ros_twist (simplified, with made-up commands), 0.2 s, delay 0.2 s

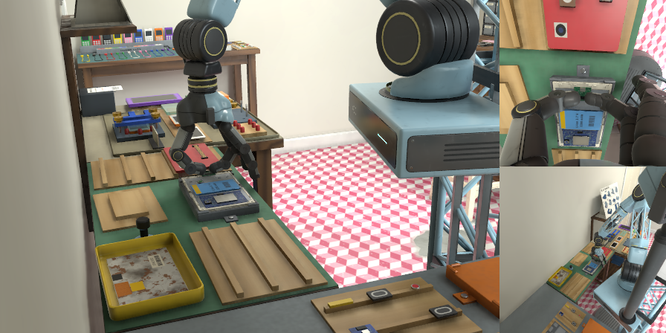R 474 -120 34, 1 0 -100, -97 -24 0, 6, tips 0 -16 158, 30 95 176, 0 13 160, -30 94 176. Base. Camera 428 1025 442, -4 -94 -33, -100 5 -4

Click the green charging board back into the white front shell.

twist: {linear: {x: 0.005, y: -0.002, z: -0.030}, angular: {x: 0.00, y: 0.00, z: 0.00}}
gripper: {position: 0.000}
thumb: {thumb_x: 0.000, thumb_y: 0.000, thumb_z: 0.000}
index: {index_x: 0.000, index_y: 0.000, index_z: 0.000}
middle: {middle_x: 0.000, middle_y: 0.000, middle_z: 0.000}
ring: {ring_x: 0.000, ring_y: 0.000, ring_z: 0.000}
cmd_vel: {linear: {x: 0.000, y: 0.000}, angular: {z: 0.00}}
